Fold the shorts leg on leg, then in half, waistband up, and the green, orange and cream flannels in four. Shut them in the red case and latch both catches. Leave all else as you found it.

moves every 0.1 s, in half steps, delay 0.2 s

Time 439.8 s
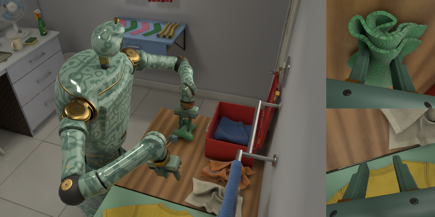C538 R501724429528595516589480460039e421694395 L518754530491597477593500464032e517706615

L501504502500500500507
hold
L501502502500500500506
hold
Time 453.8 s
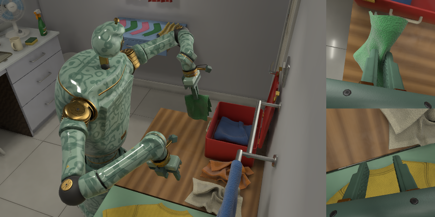C538 R501724429528595516589480460039e421694395 L533711540523597491464500407010e518664617

hold
L492502488
L483506474
L472512454
L463518439498500501500
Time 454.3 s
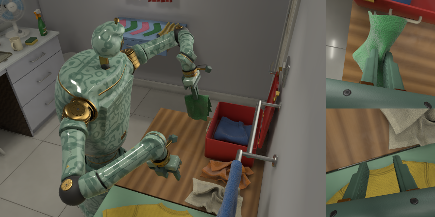C538 R501724429528595516589480460039e421694395 L532711539523597491464500407010e518664616

L457522428
L457522426
L456524430
L458522438
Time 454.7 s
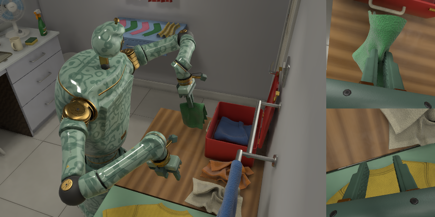C538 R501724429528595516589480460039e422694395 L525715526523597491464500407010e523664603

L463520447
L465520452
L467520456
L469520462
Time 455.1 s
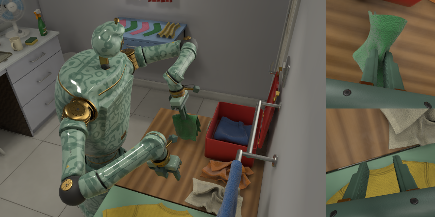C538 R501724429528595516589480460039e422694395 L516721512523597491464500407010e526666586

L478518471
L486516482
L492516496
L499516509
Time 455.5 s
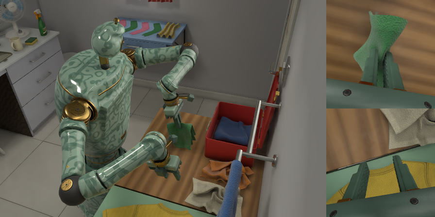C538 R501724429528595516589480460039e422694395 L510725504523597491464500407010e526669576

L506516519
L508516525
L509516527
L509514527
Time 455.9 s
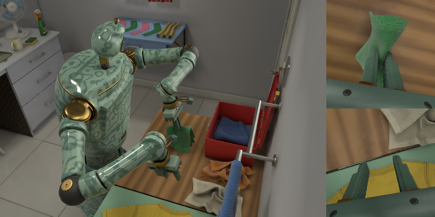C538 R501724429528595516589480460039e421694395 L510729505523597491464500407010e526671576

L509512527
L509510528
L509508528
L509508528
